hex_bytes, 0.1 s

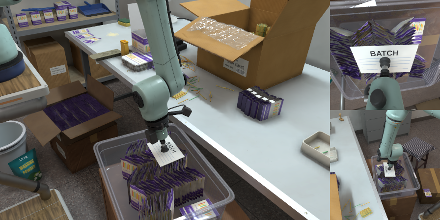R 1 571 652, 20 98 -4, 53 -15 -83, 0. Camera 1328, 0 55 84, 100 0 0

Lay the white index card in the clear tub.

7FF803807800800800FFF
